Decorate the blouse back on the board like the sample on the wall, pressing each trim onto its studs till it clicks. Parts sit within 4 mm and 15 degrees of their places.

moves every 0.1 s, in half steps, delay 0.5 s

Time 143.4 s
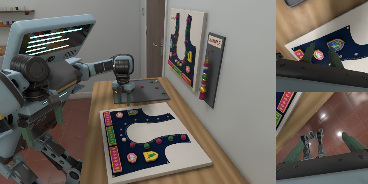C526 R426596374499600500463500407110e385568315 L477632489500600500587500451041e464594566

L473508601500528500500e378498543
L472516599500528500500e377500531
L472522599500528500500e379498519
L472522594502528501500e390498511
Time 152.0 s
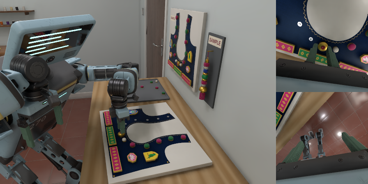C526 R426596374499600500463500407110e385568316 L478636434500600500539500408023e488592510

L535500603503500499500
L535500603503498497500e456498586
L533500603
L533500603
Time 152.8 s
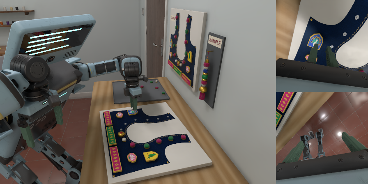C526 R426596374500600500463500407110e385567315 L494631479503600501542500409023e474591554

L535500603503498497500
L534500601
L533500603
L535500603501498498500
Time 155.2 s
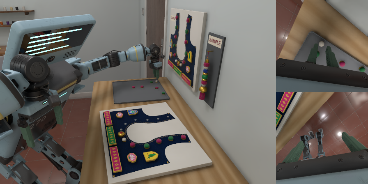C526 R426596374499600500463500407110e385568316 L535637598511599506548500412023e455593575

L500514500
L500528500
L500532500
L500526500
L500518500
L500510500
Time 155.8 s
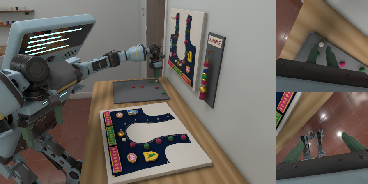C526 R426596374499600500463500407110e385568316 L535637598511599506548500412023e455593575

hold
hold
hold
hold
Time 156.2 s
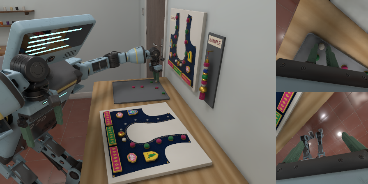C526 R426596374499600500463500407110e385568315 L535644598511599506548500412023e454595575

hold
L498500504
L497500507
L494500510
L492500514
L495502511
L498504504
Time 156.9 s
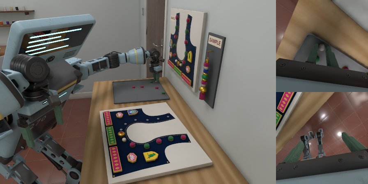C526 R426596374499600500463500407110e385568315 L535645598511599506548500412023e454595575

L501504498
L500504500
hold
hold
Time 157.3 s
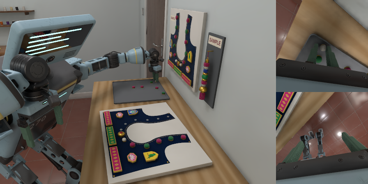C526 R426596374499600500463500407110e385568315 L534645600511599506548500412023e453595576

L500500500500500500476
hold
hold
hold
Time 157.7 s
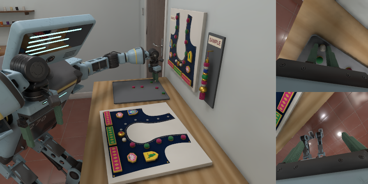C526 R426596374499600500463500407110e385568315 L533646600511599506548500412023e453595576

L500496500
L500484500
L499468497
L495452485
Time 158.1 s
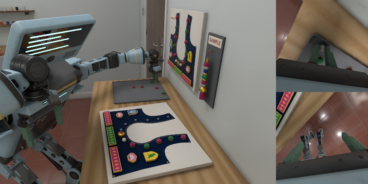C526 R426596374499600500463500407110e385568315 L533646601511599506548500412016e453595576

L489442469500498500500
L479452441499496502500
L472468417499496502500
L468484405500496500500
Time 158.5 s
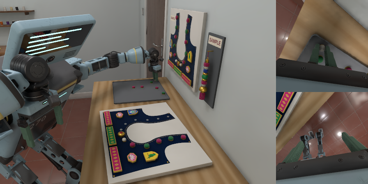C526 R426596374499600500463500407110e385568316 L533642600511599506548500412016e453595576

L467496402500496500500
L466502399497496501500
L466502399497494501500
L464502399
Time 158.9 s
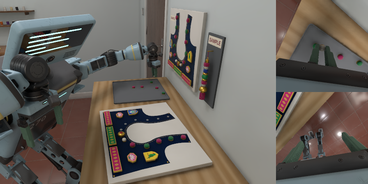C526 R426596374499600500463500407110e385568316 L529632588511599507550500413016e447593579

L465502401499496502500
L466502399499496502500
L467500397497496501500
L467500397497494501500
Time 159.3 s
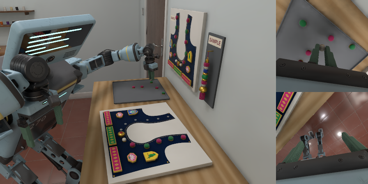C526 R426596374499600500463500407110e385568316 L521631566511599507553500415016e442593582

L466500399
Re498500499 L465502401499496502500e534494480
L465502401500496500500
L468498400500496500500
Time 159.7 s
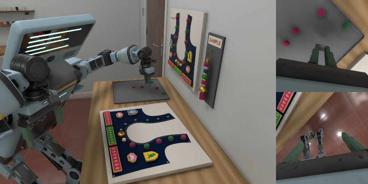C526 R426596374499600500463500407110e385568316 L514631547511599507555500416016e443593582

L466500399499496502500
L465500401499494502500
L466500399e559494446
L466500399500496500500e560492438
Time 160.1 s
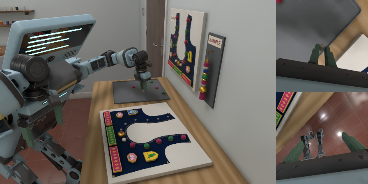C526 R426596374499600500463500407110e385568316 L506631525510599507558500419016e449593578

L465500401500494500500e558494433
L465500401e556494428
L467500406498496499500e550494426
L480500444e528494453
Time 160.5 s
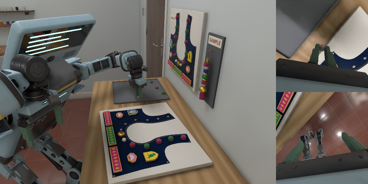C526 R426596374499600500463500407110e385568316 L498631503509599508561500421016e461593570

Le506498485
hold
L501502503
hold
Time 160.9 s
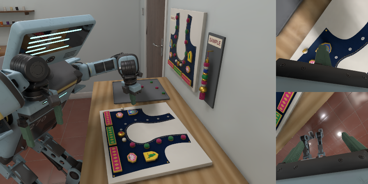C526 R426596374499600500463500407110e385568316 L489631479510599508564500423000e477591550

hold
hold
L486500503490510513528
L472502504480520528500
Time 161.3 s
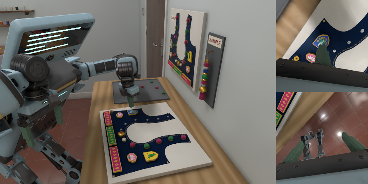C526 R426596375499600500463500407110e385567315 L488631477510599508564500423000e477591549

L465502505473526539500
L461502505471530544500
L458504507474532548500
L458504507477534551500
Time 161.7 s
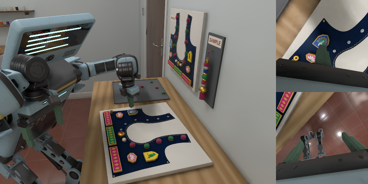C526 R426596374499600500463500407110e385567315 L488631477508599506563500423000e477591549

L459504505479534552500
L459506505483532551500
L461506505488530551500
L467506506490528550500e514524476
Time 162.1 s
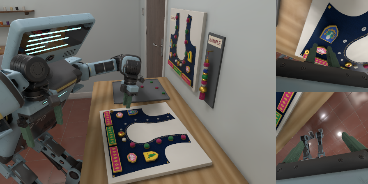C526 R426596374499600500463500407110e385567315 L480632478477597489546500411028e472594557

L475506503494524541500
L484504502497516527500
L491502501499508513500
hold
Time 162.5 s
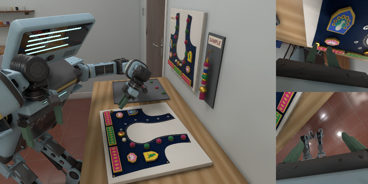C526 R426596374499600500463500407110e385567315 L471633480439578486522500402028e472600557

hold
L500500500500500500500
L497502501
L488510504
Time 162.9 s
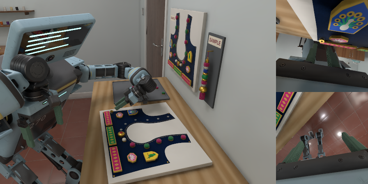C526 R426596374499600500463500407110e385567315 L466634480418558495506500400028e475606552

L477520503
L476526501
L481526499
L489520500
L496512500
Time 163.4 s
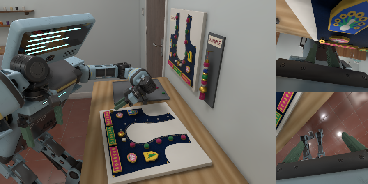C526 R426596374499600500463500407110e385567315 L465634480418557495506500400028e475606552

L498506499
hold
hold
L500500500500500500486
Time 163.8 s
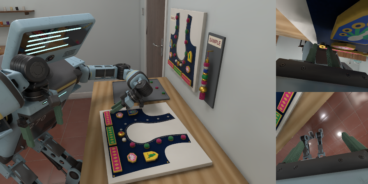C526 R426596374499600500463500407110e385567315 L461639481418557495506500400028e473608553

hold
hold
hold
L500498500
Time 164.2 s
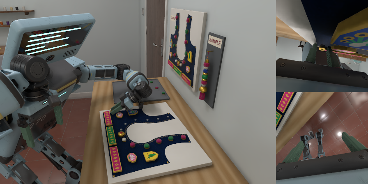C526 R426596374499600500463500407110e385567315 L460640481418557495506500400028e473608554

L500484500500500500496
L501470503501500498500
L509470510502496490500
L516476519501492481500
L521480528502490475500
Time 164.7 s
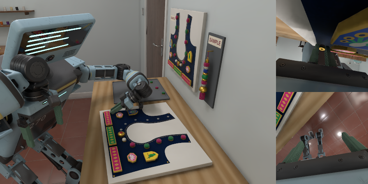C526 R426596374499600500463500407110e385567315 L460640481418557495506500400017e473608554

L525484534504488469500
L529488536505486467500
L530492536507486468500e469470539
L531496539507486468500
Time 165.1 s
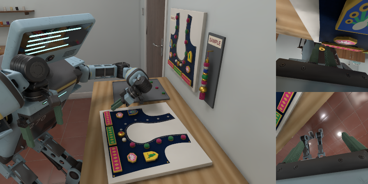C526 R426596374499600500463500407110e385567315 L462635482422562494508500400017e472606555

L531498539507486466500
L531500539509486467500
L531500539510488470500
L530500538510488470500
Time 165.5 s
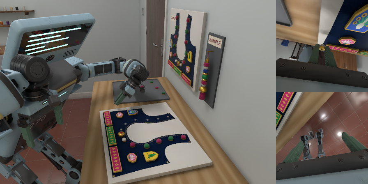C526 R426596374499600500463500407110e385567315 L467632489439579489518500402017e467601563

L530500538511486468500
L531500539513486469500
L531500539512486470500
L530502538514486471500
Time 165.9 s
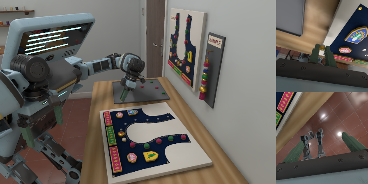C526 R426596374499600500463500407110e385567315 L475632499465593489530500404017e458595572

L530504538515486469500
L530506538515486469500
L530510538516486472500
L530514536518486473500
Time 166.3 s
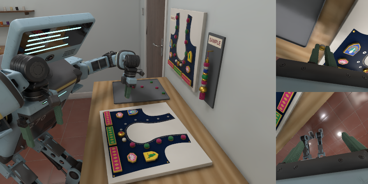C526 R426596374499600500463500407110e385567315 L481632507486599494538500408017e454594575

L530516536518486473500
L530516536518486473500
L528516537520486472500
L528518537522488472500
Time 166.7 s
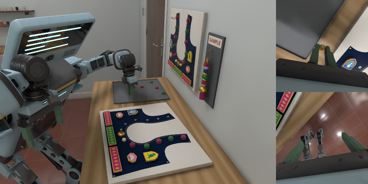C526 R426596374499600500463500407110e385567315 L488633515509599505548500412017e448593579

L529518536521488474500
L527514533521486476500
L526512532521486474500
L524508531521488474500
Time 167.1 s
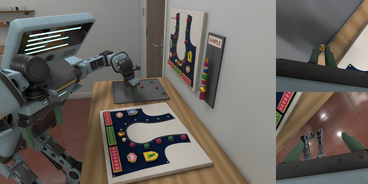C526 R426596374499600500463500407110e385567315 L495636523528594520558500418017e445593581

L521506528520488478500
L519504523518490483500
L513502516514492488500
L506500507
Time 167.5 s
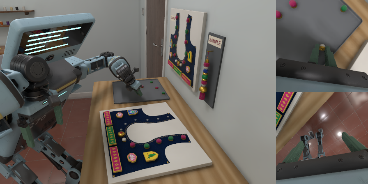C526 R426596374499600500463500407110e385567315 L501640531543582538566500425017e445595581

hold
hold
L500500500
L500502500
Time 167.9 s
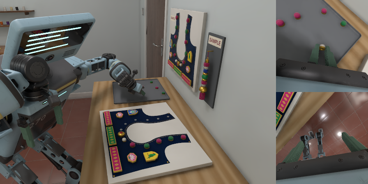C526 R426596374499600500463500407110e385567315 L506641536551569552572500430017e448597579

L500508500503500499500
L500516500503500497500
L500518500503500497500
L500514500503500497500
L500508500
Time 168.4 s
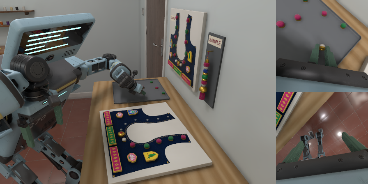C526 R426596374499600500463500407110e385567315 L506641537551567554572500431017e449598579

L500506500
hold
L500502500500500500511
hold
